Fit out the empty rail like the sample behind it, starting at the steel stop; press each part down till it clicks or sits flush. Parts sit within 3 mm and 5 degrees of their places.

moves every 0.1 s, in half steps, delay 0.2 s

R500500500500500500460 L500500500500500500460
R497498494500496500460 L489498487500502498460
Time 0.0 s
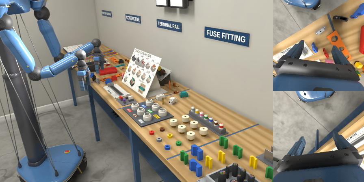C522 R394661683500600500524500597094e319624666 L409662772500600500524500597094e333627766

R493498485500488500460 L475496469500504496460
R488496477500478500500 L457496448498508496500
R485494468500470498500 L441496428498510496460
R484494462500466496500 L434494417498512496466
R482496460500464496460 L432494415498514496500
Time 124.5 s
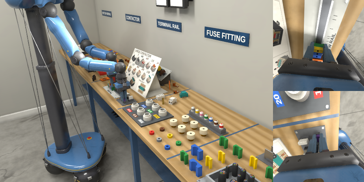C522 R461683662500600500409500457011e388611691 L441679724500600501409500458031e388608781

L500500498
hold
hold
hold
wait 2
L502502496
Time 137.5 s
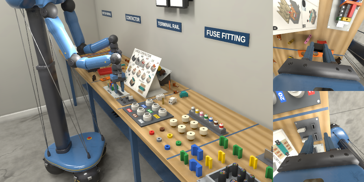C522 R454668666500600501409500459038e380615695 L444658771500600500408500462032e374619805

L501498392
L501496390498498500500
L499496389
L499498391498498500500
L500504396
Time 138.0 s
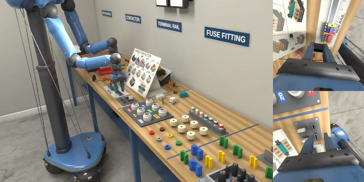C522 R454668666500600501409500459038e380615695 L443657737500600500409500459032e384613791

L501526412498498500500
L498548434
L499556466
L501550490
L502528502
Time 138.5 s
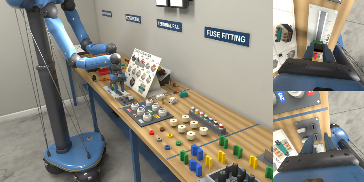C522 R454668666500600501409500459038e380615695 L443668719499600500409500458032e389607778

L502508504
hold
hold
hold
hold
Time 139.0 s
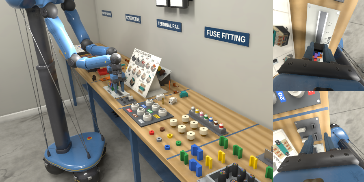C522 R454668666500600501409500459038e380615695 L443670720500600500409499458032e389607779

hold
L497514506502500500500
L495530510
L495534510
L497530506
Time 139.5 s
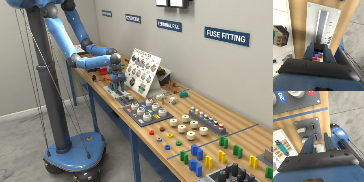C522 R454668666500600501409500459038e380615695 L443674721499600501409500458032e389607779

L498526504
L500520502
L500516500
L500518498
L500524498
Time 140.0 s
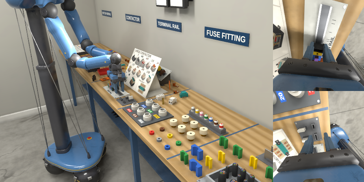C522 R454668666500600501409500459038e380615695 L442679722500600501409500458032e389607779

L500528498
L500516498
L500504498
L500502498
L500500498500500500500
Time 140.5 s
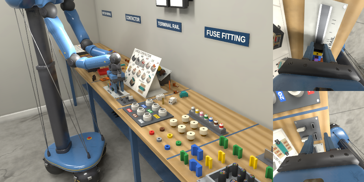C522 R454668666500600501409500459038e380615695 L442679722500600501409500458032e389607779

hold
hold
R515502512 L500500496500500500510
R531506527
R544506542
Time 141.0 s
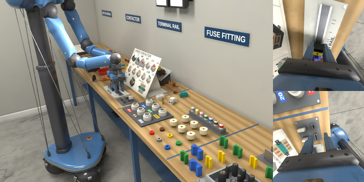C522 R456668668500600501409500459038e381614695 L442679722500600501409500458032e389607779

R549508549
R544506541
R531504531 L500496500
R516502518 L500476500
L498456502
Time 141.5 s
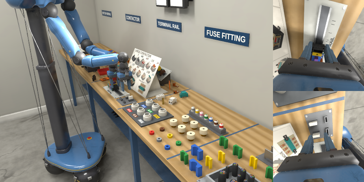C522 R467670679500600501409500459038e389611697 L443679721500600501409500458042e389607779

R498498500498498500500 L489444513500512500500
L479444526500524500500
L474466538500532500500
L469490545500536500500
L467502545500538502500
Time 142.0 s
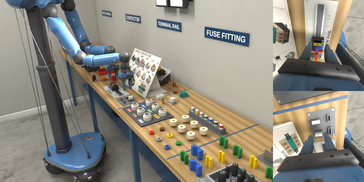C522 R467670679500600500409500458038e390611697 L439667726500600501404500473042e384611784

L465504545502538502500
L467502545500536500500
R500500500 L468502543500536500500
L466502543500538500500
L467504545500538500500
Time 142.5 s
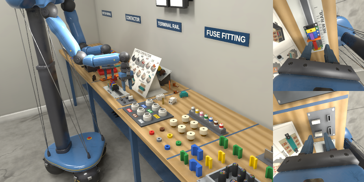C522 R467670679500600500409500458038e390611697 L430667739500600500400500509042e375617796

L467504545502536500500
L467502545502536500500
L467502545500536500500
L467502545500536502500
L468502543500536502500
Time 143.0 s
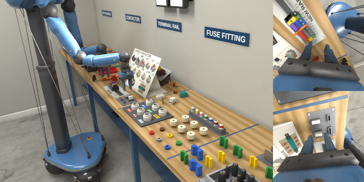C522 R467670679500600500409500458038e390611697 L420668752500600500411500547042e364620807

L468502543500538500500
L467502545500538500500
L467502545502536500500
L468502543502536500500
L468502543500536500500
